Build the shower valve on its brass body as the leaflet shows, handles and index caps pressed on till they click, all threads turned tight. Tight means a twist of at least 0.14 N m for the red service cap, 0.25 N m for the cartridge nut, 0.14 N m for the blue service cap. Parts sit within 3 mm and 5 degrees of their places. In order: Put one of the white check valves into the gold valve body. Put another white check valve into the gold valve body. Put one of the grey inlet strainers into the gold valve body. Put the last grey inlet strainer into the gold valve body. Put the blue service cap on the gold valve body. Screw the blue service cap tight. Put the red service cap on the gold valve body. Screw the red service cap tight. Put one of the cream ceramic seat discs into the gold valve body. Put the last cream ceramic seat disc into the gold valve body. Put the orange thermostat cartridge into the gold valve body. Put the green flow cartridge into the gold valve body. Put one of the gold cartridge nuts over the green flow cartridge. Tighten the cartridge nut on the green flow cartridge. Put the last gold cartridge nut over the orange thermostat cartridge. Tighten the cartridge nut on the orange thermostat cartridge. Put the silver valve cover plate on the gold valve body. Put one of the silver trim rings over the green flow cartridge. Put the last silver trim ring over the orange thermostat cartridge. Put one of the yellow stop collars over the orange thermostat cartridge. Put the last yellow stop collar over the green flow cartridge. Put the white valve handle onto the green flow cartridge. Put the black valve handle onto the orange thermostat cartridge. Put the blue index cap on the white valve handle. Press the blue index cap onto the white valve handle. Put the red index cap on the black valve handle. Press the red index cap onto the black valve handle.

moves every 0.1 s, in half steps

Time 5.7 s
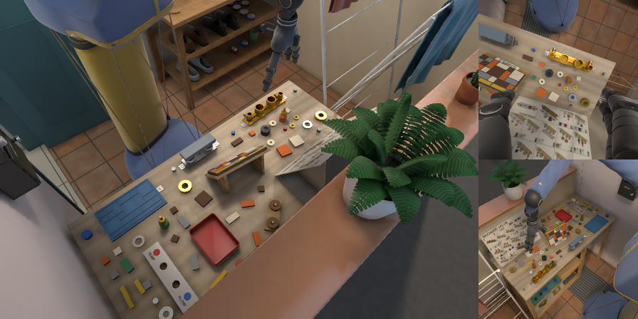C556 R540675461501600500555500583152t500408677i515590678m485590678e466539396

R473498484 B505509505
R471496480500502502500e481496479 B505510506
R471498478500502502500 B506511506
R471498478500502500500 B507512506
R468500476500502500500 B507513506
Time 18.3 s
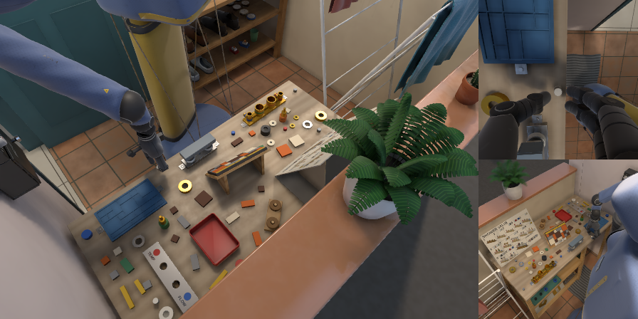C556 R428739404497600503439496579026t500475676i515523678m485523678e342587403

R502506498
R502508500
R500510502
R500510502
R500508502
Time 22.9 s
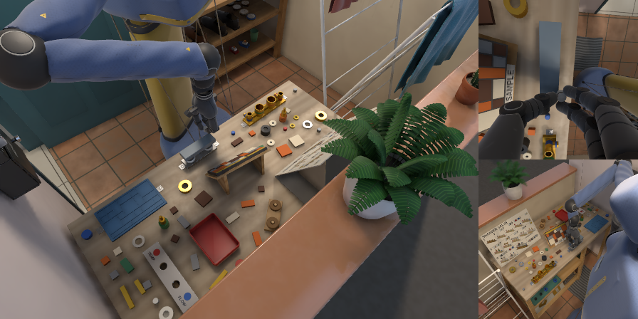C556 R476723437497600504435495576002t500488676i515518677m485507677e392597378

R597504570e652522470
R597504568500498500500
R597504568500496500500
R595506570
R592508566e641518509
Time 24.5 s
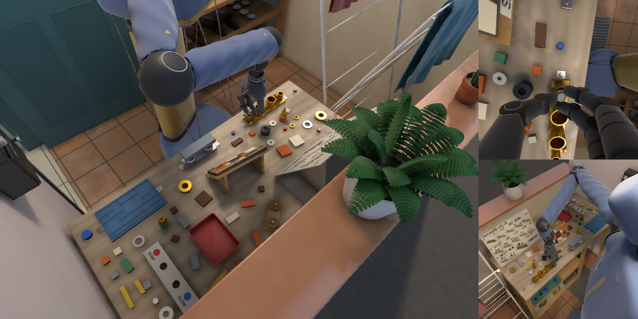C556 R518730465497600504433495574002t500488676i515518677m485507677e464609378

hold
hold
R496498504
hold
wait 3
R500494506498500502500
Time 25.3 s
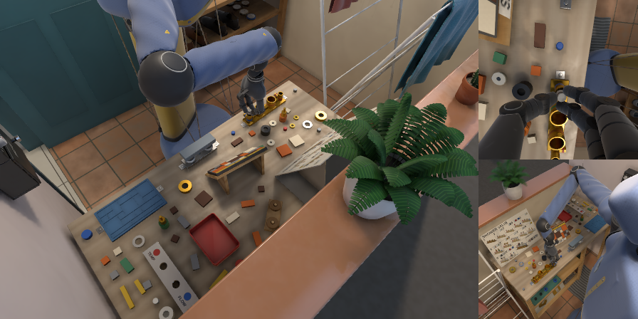C556 R517730466497600504433495574002t500488676i515518677m485507677e463609378

R501494508
hold
R498502504
R498504502
R498506502
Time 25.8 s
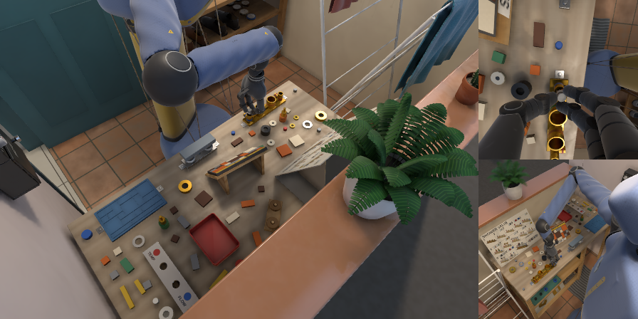C556 R518731466496600504433494574002t500488676i515518677m485507677e465609378

R500508502
R500508504
R498508502
R498508502
R498498502
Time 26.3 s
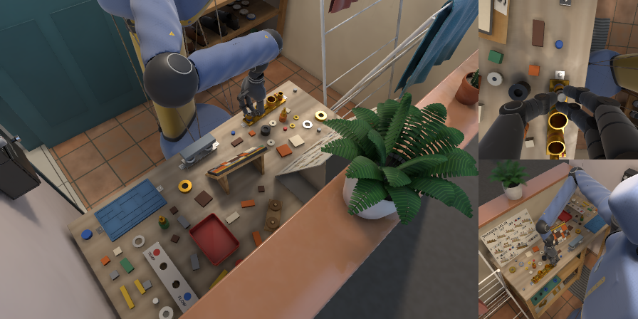C556 R518733467496600504433494574002t500488676i515518677m485506676e466611379

R500496502i500493498m500501501
hold
hold
hold
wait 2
Rt500502499i500497499
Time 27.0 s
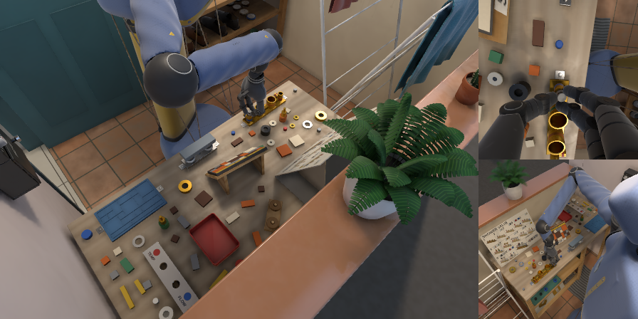C556 R518733466496600504433494574002t500488676i515518678m485506677e466611379

Rt500499500i500501500
Rt500498500i500502500m500502500
Rt500497500i500503500m500503500
Rt500496500i500504500m500505500
Rt500492500i500507500m500513501
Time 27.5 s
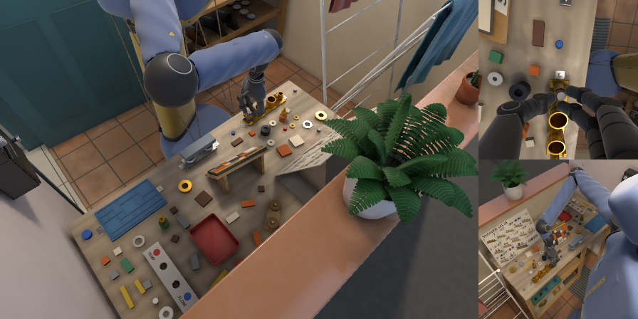C556 R518733466496600504433495574010t500484676i515522678m485510676e466611379

Rm500514501
Ri500501500m500510501
Rt500498501i500497500
Ri500495500
Ri500497500
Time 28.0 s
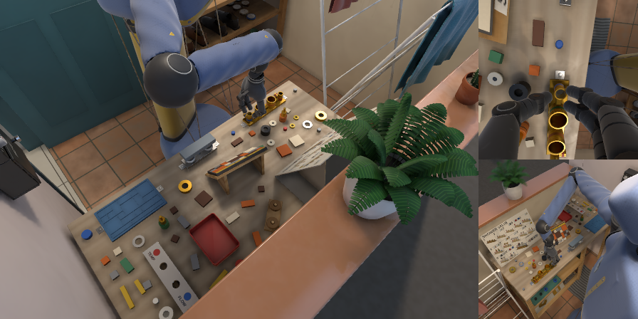C556 R518733466496600504433495574022t500478677i515522678m485521677e466611379

Rt500499500
R498484502
R498460502t500499500i500501500m500501501
R498426496500496500500t500498500i500502500m500502501
R493396488500492500500
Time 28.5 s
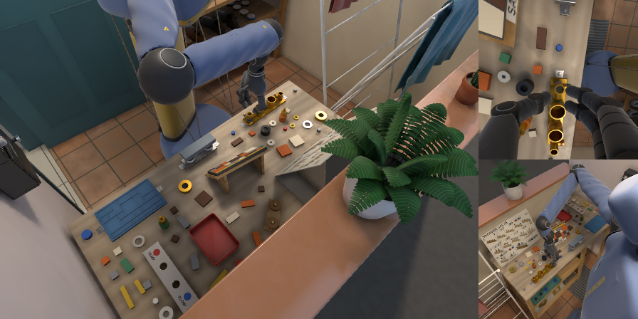C556 R517722465496600504432495573024t500476677i515523678m485522678e464607378

R486386465500488500500i500501500m500501500e439432482
R474394438500486500500
R462420412500486502500
R453452393500486502500
R450480381500484502500
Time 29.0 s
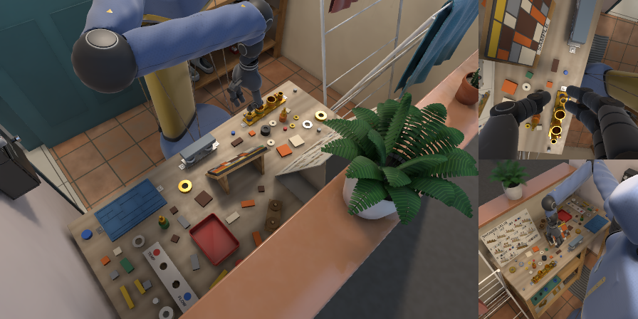C556 R509702444496600504423495564026t500475677i515524678m485523678e437594373

R448496379500484500500
R448502381498484500500
R448504381498484500500
R448504381498486500500
R448504379498486500500
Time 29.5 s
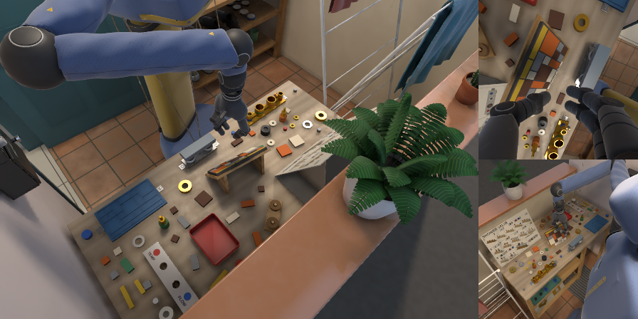C556 R496703411496600504415494552026t500475677i515524678m485523678e403594375

R448504379498484500500
R450504379498484500500
R450504379496486500500
R448504381496486498500
R448502381498484498500e449502517
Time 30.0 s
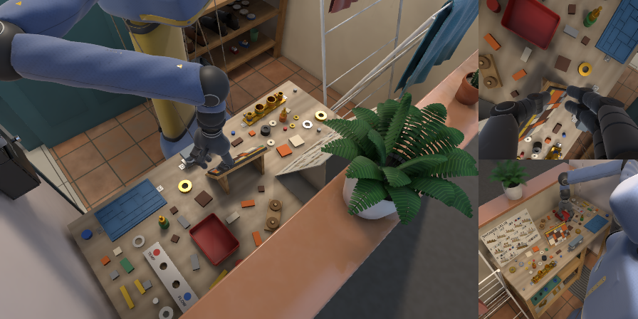C556 R482705378495600503408495539026t500475677i515524678m485523678e383593381

R448502381498484500500
R450504381498484500500
R450504381496486500500
R450502379496486498500
R450502381496484498500
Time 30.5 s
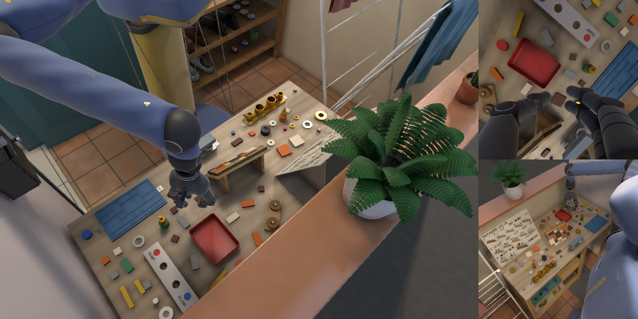C556 R469707346495600503404495526026t500475677i515524678m485523678e376592383

R450502381498484500500
R452502381498486500500
R452504379496486500500
R450504379496484500500
R450506381496484500500
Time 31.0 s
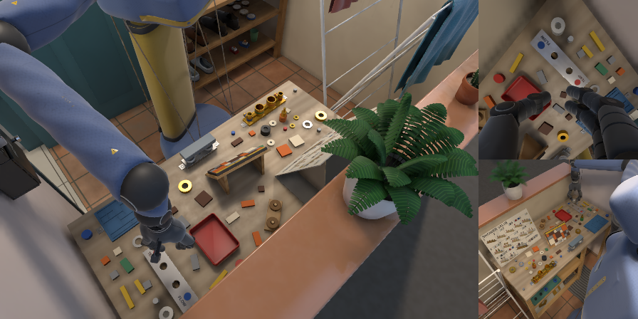C556 R456709313495600502401495512026t500475677i515524678m485523678e380593382

R452512383496484498500
R457532389496484500500e569512478
R459556396496486500500e588516472
R471574420496486500500e593520476
R481584447494486500500e579528481
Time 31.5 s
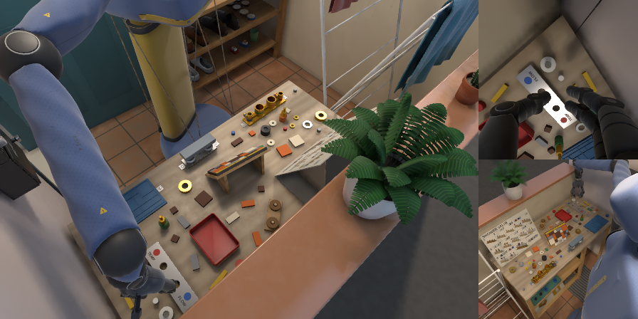C556 R445723287496600502400496498026t500475677i515524678m485523678e397596377

R490578475494490500500e563528486
R494562492
R498542500
R502526504
R502514504
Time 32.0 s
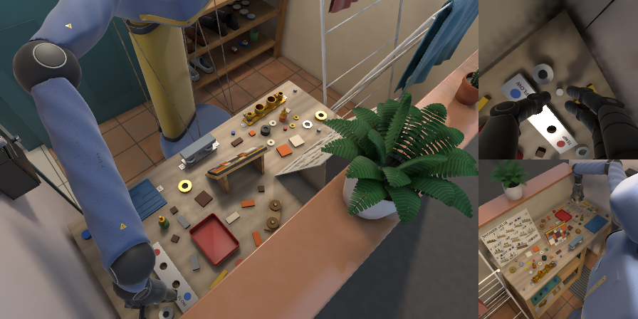C556 R444737284495600500400495495026t500475677i515524678m485523678e406600375

R500504504
hold
hold
R500496504
hold
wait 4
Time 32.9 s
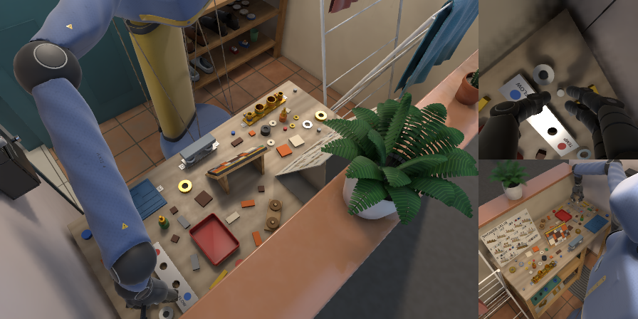C556 R445737284496600500400496495026t500475677i515524678m485523678e406600375

R498494506
hold
hold
hold
hold
R496500504
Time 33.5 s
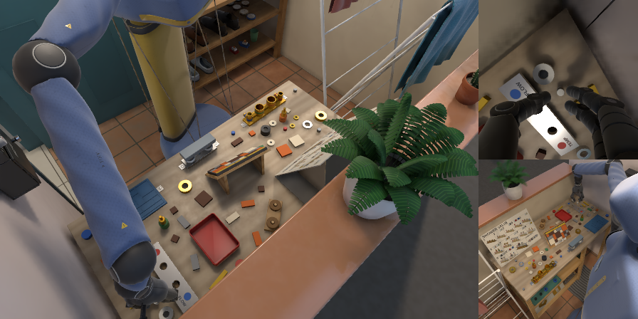C556 R444737284496600500400496495026t500475677i515524678m485523678e405600375

R494504506
R495506508
R496506506
R498508504
R500508504
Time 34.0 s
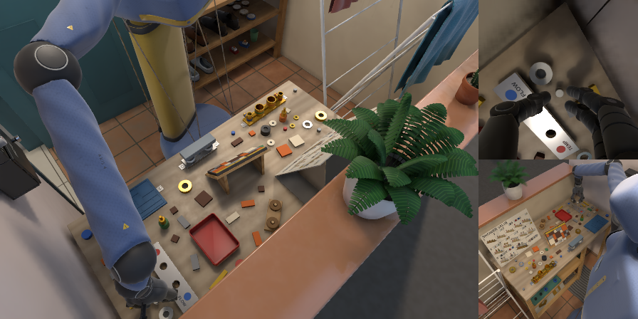C556 R444740285496600500400496495026t500475677i515524678m485523678e405601375

R500506504
R498506504
R498506504
R498508504
R500508502
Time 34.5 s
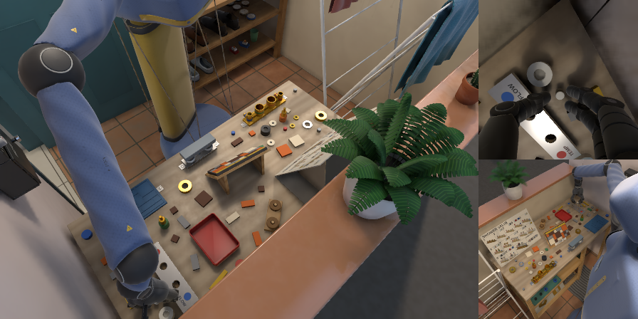C556 R444744285496600500400496495026t500475677i515524678m485523678e407602375

R500506502
R500506504
R498506504
R498508504
R498494504
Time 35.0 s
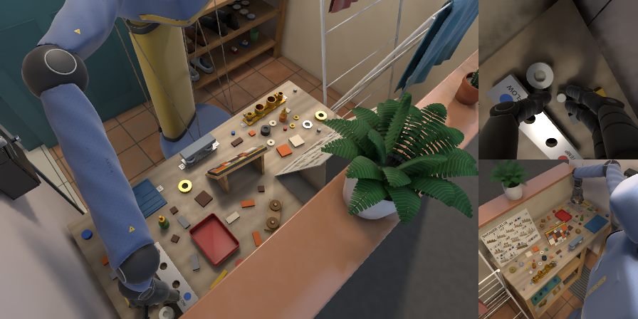C556 R444745285496600500400496495025t500476676i515524678m485523678e408603375

hold
hold
hold
hold
hold
R496494504t500505500i500495500m500495500
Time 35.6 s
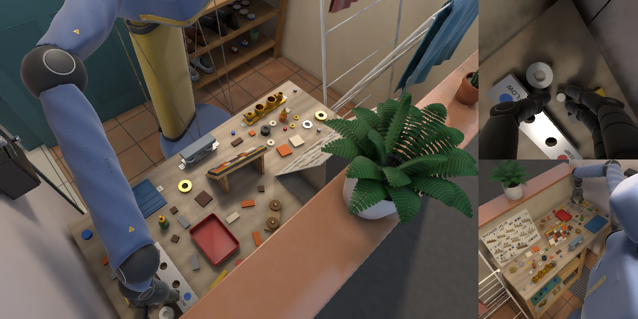C556 R444745285496600500400496495026t500475677i515523678m485523678e408603375

R496492504
Rt500505500m500495500
Rt500505500i500495500m500494500
Rt500505500i500495500m500495500
Rt500505500i500495500m500494500
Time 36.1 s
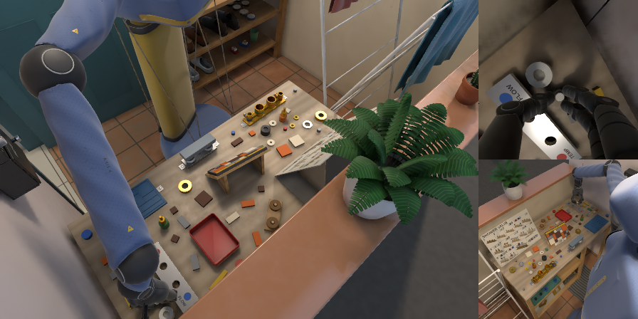C556 R444744285496600500400496495010t500483677i515516678m485515678e407603375

Rt500505500i500495500m500494500
Rt500499500i500500499m500494500
Rt500499500m500494500
Rt500504499i500496499m500499499
Rt500508497i500494499m500498498
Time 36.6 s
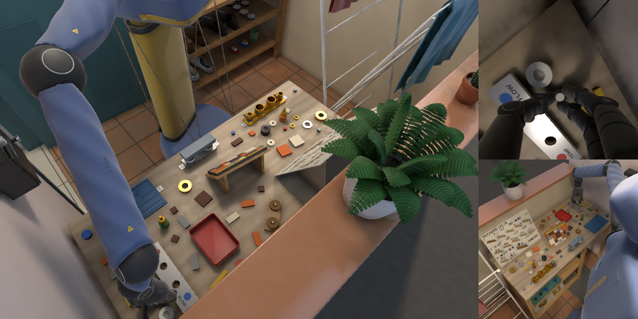C556 R444744285496600500400496495005t500485677i515516678m485508678e407603375

Rt500509497i500493499m500498498
Ri500493497
Ri500492497
Ri500491497
hold
R500492504
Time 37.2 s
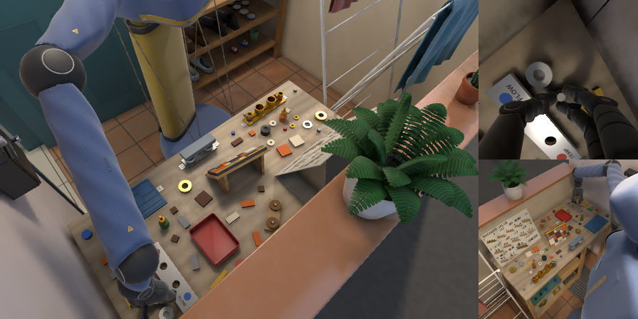C556 R444744285496600500400496495002t500487676i515516679m485507677e407603375

R500472504
R500446506
R503410514500504500500
R510384527502508500500
R523382551502510500500
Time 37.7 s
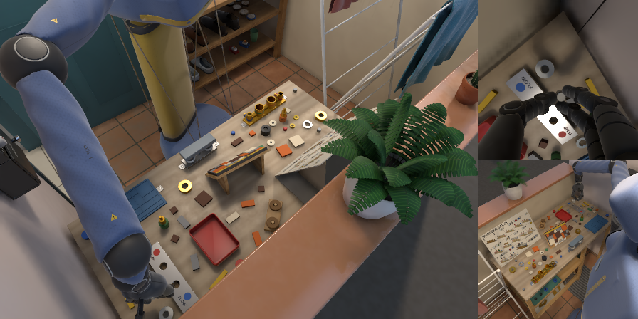C556 R445728287496600499400496498002t500487676i515516679m485507677e397597377

R537396576502512500500
R548424599502514502500
R557450613504514502500
R564472620504512502500
R564484624504512500500
